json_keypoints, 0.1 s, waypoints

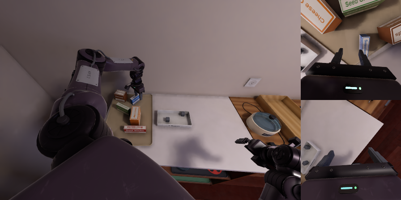R 556 -126 198, 43 12 -90, -7 -98 -17, 110. L 456 573 110, 0 0 -100, 4 100 0, 50. Base. Head 47 47. Camera 110 62 732, 46 50 -74, 73 -68 0
{"right": {"points": [505.2, -140.3, 305.5, 561.1, -62.0, 208.6, 551.5, -189.8, 187.0]}, "left": {"points": [456.7, 573.2, 230.4, 457.7, 608.3, 110.4, 454.6, 538.2, 110.4]}, "base": [0.0, 0.0, 0.000], "head": [0.824, 0.822]}

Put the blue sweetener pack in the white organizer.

{"right": {"points": [505.6, -140.2, 305.7, 560.6, -61.9, 208.4, 551.0, -189.7, 186.9]}, "left": {"points": [456.3, 580.2, 240.4, 457.4, 615.4, 120.4, 454.4, 545.2, 120.4]}, "base": [-0.1, -0.1, 0.000], "head": [0.820, 0.822]}
